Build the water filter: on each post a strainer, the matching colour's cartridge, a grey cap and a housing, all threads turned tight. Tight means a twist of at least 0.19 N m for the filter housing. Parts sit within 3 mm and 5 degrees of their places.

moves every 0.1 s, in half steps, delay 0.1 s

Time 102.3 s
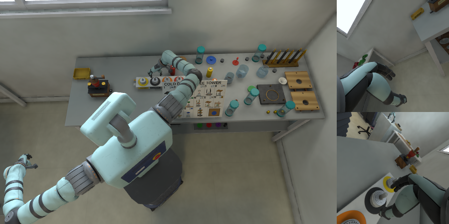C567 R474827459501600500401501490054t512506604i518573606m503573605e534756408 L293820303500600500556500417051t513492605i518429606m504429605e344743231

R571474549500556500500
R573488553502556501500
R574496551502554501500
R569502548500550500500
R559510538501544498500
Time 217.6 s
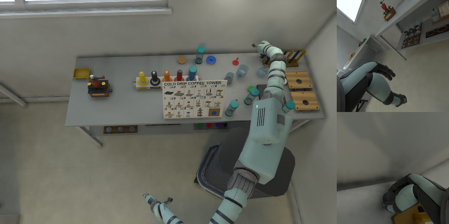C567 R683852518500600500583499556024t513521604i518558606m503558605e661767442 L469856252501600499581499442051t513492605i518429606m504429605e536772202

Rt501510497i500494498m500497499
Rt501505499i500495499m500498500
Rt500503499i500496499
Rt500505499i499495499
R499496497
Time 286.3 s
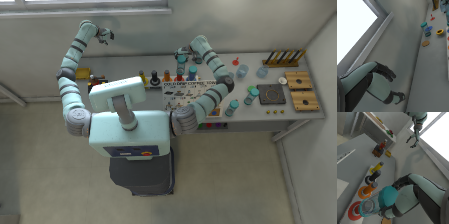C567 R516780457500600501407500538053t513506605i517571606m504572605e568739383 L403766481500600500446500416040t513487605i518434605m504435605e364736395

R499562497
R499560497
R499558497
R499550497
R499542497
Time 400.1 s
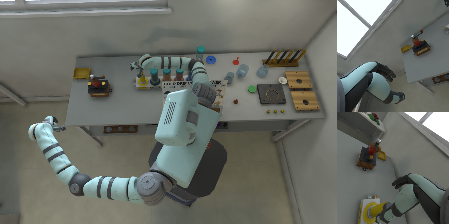C567 R446799447500600500423500564075t512495604i518583605m504583605e537761429 L349766339500600500547500412040t513487605i518434605m504435605e405736263

R596498580500506500500
R597498578500510500500
R599500575501516498500
R602500571501524498500
R603502565500526500500
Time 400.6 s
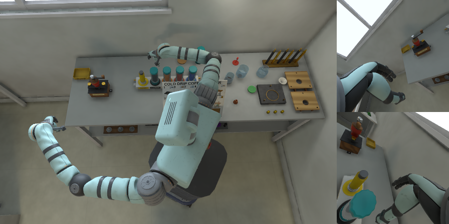C567 R474799469500600500429500571075t512495604i518583605m504583605e559750431 L349766340500600500547500412040t513487605i518434605m504435605e405736263

R605502562500526500500
R608502561501526498500
R609502560501526498500
R610504555501526498500
R612504552501526498500
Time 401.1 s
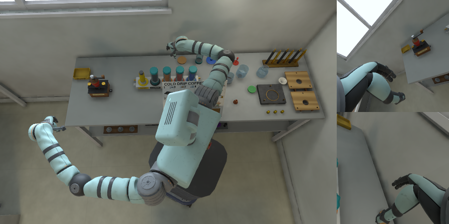C567 R503801487499600499449500586075t512495604i518583605m504583605e575740427 L349766340500600500547500412040t513487605i518434605m504435605e405736263

R613504550501526498500
R615506547501526498500
R616510542501526498500
R615512540501526498500
R606514536501522498500
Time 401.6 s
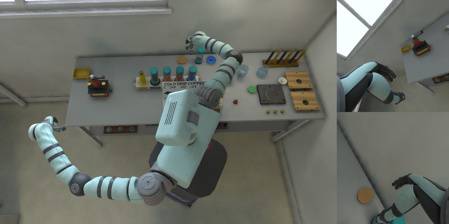C567 R535804501500600500472500596075t512495604i518583605m504583605e583736422 L349766340500600500547500412040t513487605i518434605m504435605e405736263

R594520528500520500500
R570524517500516500500
R546524511501510498500
R521514504
R506502499
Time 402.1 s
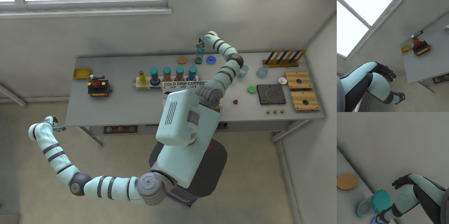C567 R555810507499600499486500599075t512495604i518583605m504583605e585741420 L349766340500600500547500412040t513487605i518434605m504435605e405736263

hold
hold
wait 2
R498496496
hold
R499496494
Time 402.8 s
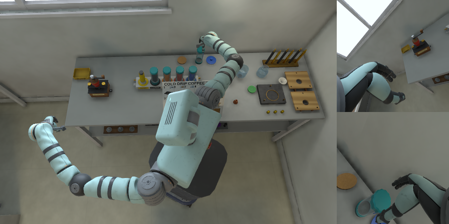C567 R555810507500600500486500599075t512495604i518583605m504583605e585741420 L349766340500600500547500412040t513487605i518434605m504435605e405736263

hold
hold
hold
R499514497
R499530497502500501500t500504500i500498500m500498500
R501532498t500503501i500499500m500499500
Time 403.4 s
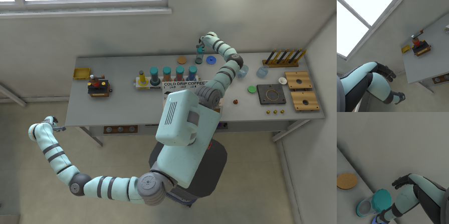C567 R555812507500600500486500599075t512495604i518583605m504583605e585743420 L349766339500600500547500412040t513487605i518434605m504435605e405736263

R501528498t500508501i500496501m500498500
R499516497t500504500i500496500m500496500
R501506496t500508500i500491500m500491500
Rt500508499i500491499m500488500
Rt500502500i500499500m500497500
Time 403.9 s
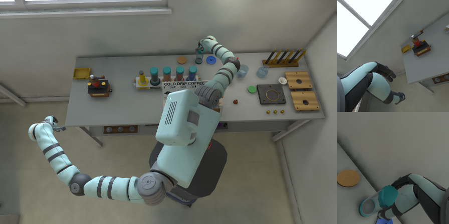C567 R555819507500600500486500599062t513503605i518577606m504578605e583748420 L349766340500600500547500412040t513487605i518434605m504435605e405736263

Rt500504500i500499500
Rt501510500i500496501m500500499
Rt501514499i499492500m500496499
R499494497
R499480497t500513498i499489499m500493499
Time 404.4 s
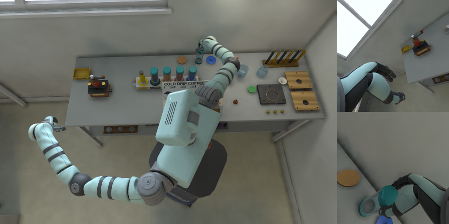C567 R555819507500600500486500599054t513508605i518574606m504575605e583748420 L349766340500600500547500412040t513487605i518434605m504435605e405736263

R501462498500498500500t500514498i500489499
R501444496500488500500m500493500
R494426494500478500500
R483406489500468500500
R473392482500460500500
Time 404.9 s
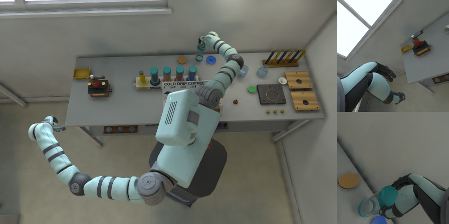C567 R554808507500600500477500597053t512507604i518572605m503573605e586740419 L349766340500600500547500412040t513487605i518434605m504435605e405736263

R457392474500456500500
R442398469500454500500
R429410463499456502500
R419422459499456502500
R411434454500456500500
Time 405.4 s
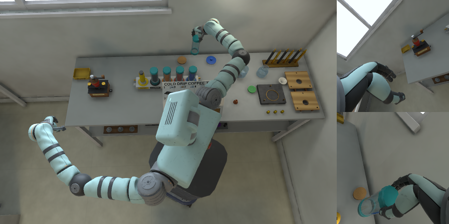C567 R541781500500600500440500580053t512507604i518572605m503573605e590729418 L349766339500600500547500412040t513487605i518434605m504435605e405736263

R406446450499456502500
R403454448499456502500
R398462448499456502500
R396470446499456502500
R396476446500456500500
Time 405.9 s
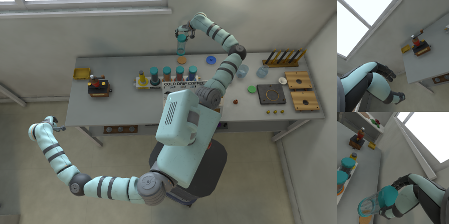C567 R514768488500600500413500548053t512507604i518572605m503573605e583725423 L349766340500600500547500412040t513487605i518434605m504435605e405736263

R406482450500460500500
R417488455499464502500
R424490460499468502500
R424490460499468502500
R414494453499464502500
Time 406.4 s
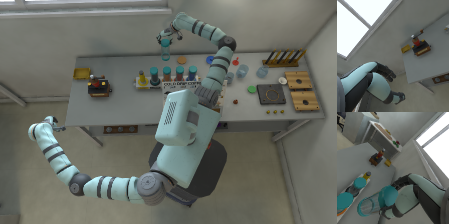C567 R488765475501600500401501514053t512507604i518572605m503573605e569718430 L349766340500600500547500412040t513487605i518434605m504435605e405736263

R400498449501458503500
R394502447501456503500
R395506445500458500500
R406514450502460501500
R423522457501464503500
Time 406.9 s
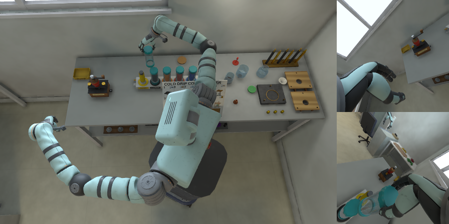C567 R464766464500600499402500479053t512507604i518572605m503573605e546733437 L349766340500600500547500412040t513487605i518434605m504435605e405736263

R450530470501474503500
R473530482500482500500
R491518492500490500500
hold
hold
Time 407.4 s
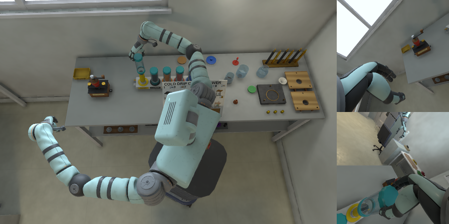C567 R448774456500600499412500453053t512507604i518572605m503573605e531741436 L349766339500600500547500412040t513487605i518434605m504435605e404736263

hold
R502506497502500504500
R503522495504500505500
R505540496502500504500
R504554498
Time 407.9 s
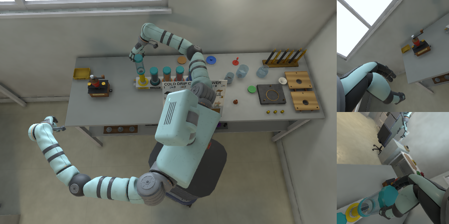C567 R448777456498600501412499453053t512507604i518572605m503573605e533743436 L349766339500600500547500412040t513487605i518434605m504435605e405736263

R501562498
R499562497
R501562496
R502560497
R502552497
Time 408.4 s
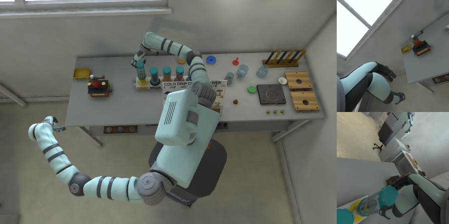C567 R448794456497600501412498453053t512507604i518572605m503573605e532752434 L349766340500600500547500412040t513487605i518434605m504435605e405736263

R502540497
R502526497
R502516497
R501510498
R501508498
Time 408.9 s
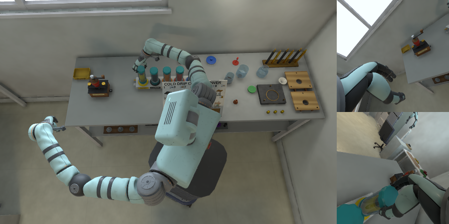C567 R449806456497600501412498453053t512507604i518572605m503573605e531757431 L349766340500600500547500412040t513487605i518434605m504435605e404736263

R501508496
R501508496
R501504498
hold
hold
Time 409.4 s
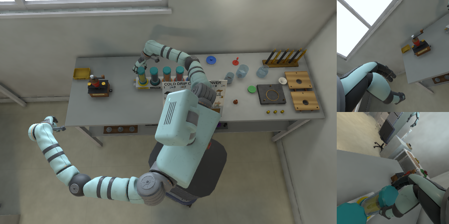C567 R448809456497600501412498453053t512508604i518573605m503573605e530759431 L349766339500600500547500412040t513487605i518434605m504435605e405736263

hold
R504498498500524500500
R502498497500550500500
R502498497502572501500
R502498497502586501500
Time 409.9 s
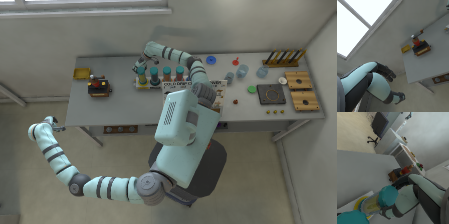C567 R448809455498600502405499470053t512508604i518573605m503574605e535759431 L349766339500600500547500412040t513487605i518434605m504435605e404736263

R501500496500590500500
R501500496499592502500
R501498496499594502500e490530486
R501498496500594500500
R499498497502594501500
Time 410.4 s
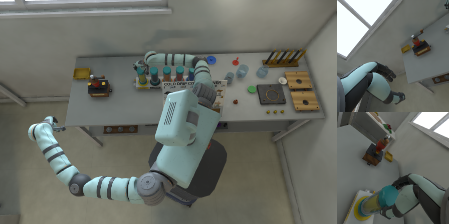C567 R448809455500600502415499552053t511509604i518573605m503574605e541759431 L349766339500600500547500412040t513487605i518434605m504435605e405736263

R498498496502594501500
R499498497501594498500
R498498499501594498500
R498498499501594498500
R499498497501590498500t502510500i499492500m501495499
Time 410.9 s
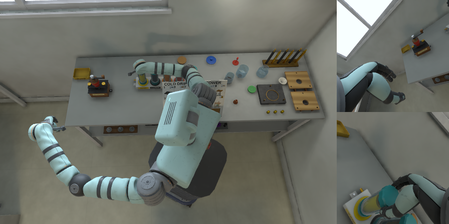C567 R447809455502600501487499599053t512508604i518573605m503574605e524771422 L349766339500600500547500412040t513487605i518434605m504435605e405736263

R499498497501576498500t501504500i500498500m500498500
R499498497501560498500t500499500i500501500m500501500
R501498496501534498500t500499500i500502500m500502500
Rt500498500i500502500m500502500
Rt500498500i500502500m500502500
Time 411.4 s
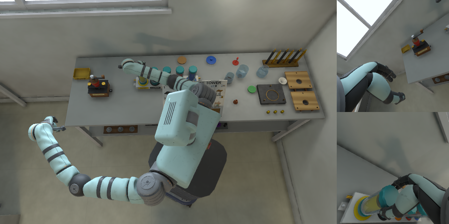C567 R447809456503600500548499588056t512507604i518575605m504576605e505775411 L349766339500600500547500412040t513487605i518434605m504435605e405736263

Rt500493500i500505500m500505500
Rt501494500m500505500
Ri499502500m500503500
Ri499499500m500499500
R503496499m500497500
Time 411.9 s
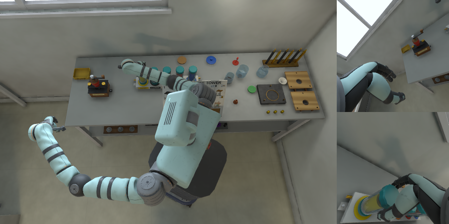C567 R447809455504600500548498588067t512500604i518580605m504581605e505775411 L349766339500600500547500412040t513487605i518434605m504435605e405736263

hold
Ri500499500
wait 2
R504496501502474504500e536496526
R506496499504444505500
R509498497502420504500
R507498497503404502500
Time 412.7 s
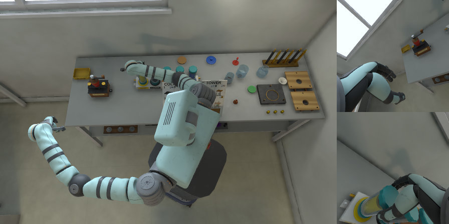C567 R447809455501600503521497598066t513500604i518579605m504579605e513775416 L349766339500600500547500412040t513487605i518434605m504435605e404736263

R507498497502396501500
R505498496500394500500e590442549
R504496498499394502500
R503496499497394501500
R503496499497394501500
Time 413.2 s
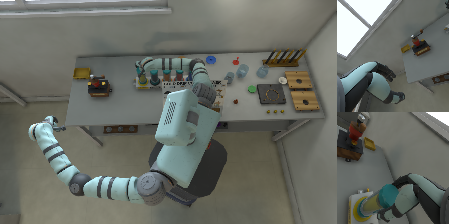C567 R448810455498600503438496578066t513500604i518579605m504579605e538762429 L349766339500600500547500412040t513487605i518434605m504435605e405736263

R504494501499398502500
R504492505499402502500
R501494506499402502500
R499494502499398502500
R498494499500396500500t500503500i500497500m500499500
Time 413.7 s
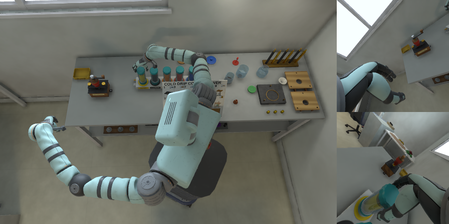C567 R449810456498600500401498483066t513500604i518579605m504579605e539754433 L349766340500600500547500412040t513487605i518434605m504435605e404736263

R498494496501408498500t500506500i500494500m500495500
R499494494502428497500t500506500
R501494496502458497500t500506500i500499500m500495500
R504494498502484497500t500505500m500495500
Rt500502500i500498500m500499500
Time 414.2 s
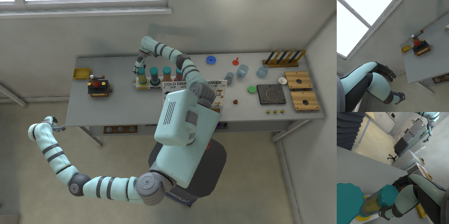C567 R448809456499600499431499427056t513506604i518575605m504574605e518754430 L349766340500600500547500412040t513487605i518434605m504435605e404736263

R504496498t500507500i500493500m500498499
R502496497500502500500t500512499i500489500m500495499
R502496497500522500500t500515499i500488500m500494499
R504496498500550500500
R504496498502574501500t501516499i499488500m501493500
